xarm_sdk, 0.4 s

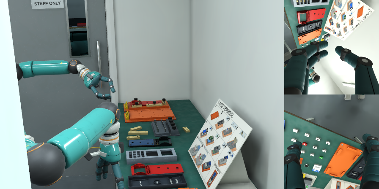R 326 -368 171, 0 1 -100, 0 100 1, 126, tips 0 -75 146, 12 74 147, -12 74 147. L 592 166 318, 39 -79 -47, 75 -2 67, 15, tips 0 16 145, 12 -15 147, -12 -16 147. Base. Camera -93 -1284 720, 49 83 -25, 86 -52 -4
right.set_servo_cartesian([325.7, -367.8, 170.7, 179.2, -0.1, 179.9])
right.set_gripper_position(850)
right.move_thumb(0.0, -74.9, 145.6)
right.move_index(11.5, 73.6, 146.7)
right.move_middle(-11.5, 73.6, 146.7)
left.set_servo_cartesian([592.1, 166.3, 317.6, 125.0, 35.6, 48.6])
left.set_gripper_position(100)
left.move_thumb(0.0, 16.5, 145.2)
left.move_index(11.5, -15.5, 146.7)
left.move_middle(-11.5, -15.5, 146.7)
base.move(0.0, 0.0, 0.0)

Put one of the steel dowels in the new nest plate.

left.set_servo_cartesian([553.9, 238.8, 207.7, 151.2, 5.8, 30.0])
left.set_gripper_position(102)
left.move_thumb(0.0, 16.7, 145.3)
left.move_index(11.5, -15.5, 147.0)
left.move_middle(-11.5, -15.5, 147.0)
